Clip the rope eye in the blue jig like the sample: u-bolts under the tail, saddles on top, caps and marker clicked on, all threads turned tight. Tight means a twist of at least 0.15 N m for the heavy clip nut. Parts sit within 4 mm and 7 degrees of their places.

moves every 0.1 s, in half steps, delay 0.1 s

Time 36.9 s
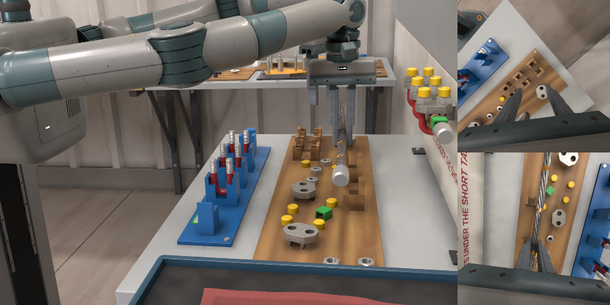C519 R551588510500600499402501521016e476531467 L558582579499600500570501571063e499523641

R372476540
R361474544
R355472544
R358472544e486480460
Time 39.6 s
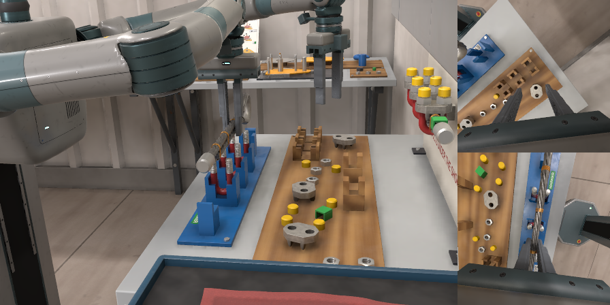C519 R498587528500600500402500520016e471530448 L562584579500600500569500573063e501524638

R498542496 L547574461
R497546497e501528496 L535580467
R496546499e501526498 L518570481
R496544499e503530500 L505548494500500497500e506520487
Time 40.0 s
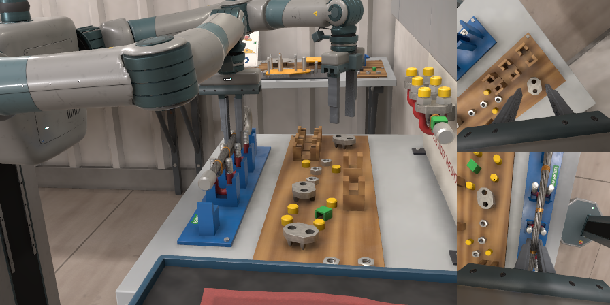C519 R498595527500600500402500520016e471534447 L568596573499600500569501573063e504529630

R494544501e503532503 L498526499e502510494
R496536499e502524501
R496526499 L497502497
R497512497
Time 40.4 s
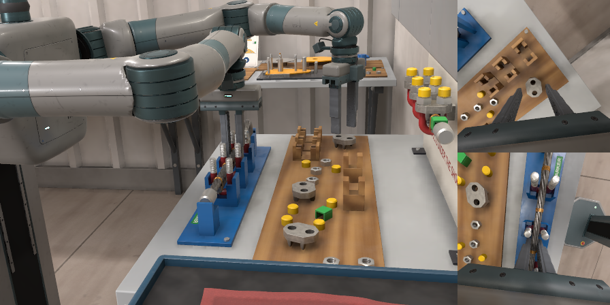C519 R498604527500600500402500521016e472540447 L569601573500600500569500573063e504532630

hold
hold
hold
R496506499500500500516 L497512500
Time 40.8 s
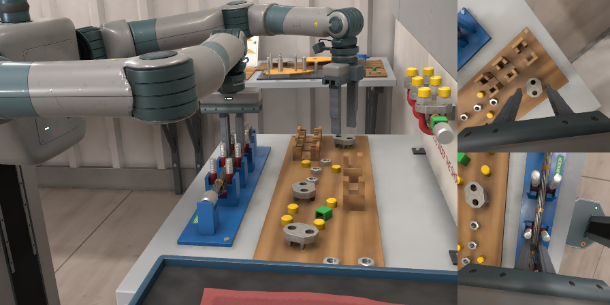C519 R498604527500600500402500520016e472540447 L569601573500600500569500573063e504532629

R496504499 L497528500
L497534500
R498494499 L498528499
R498482499 L497516497
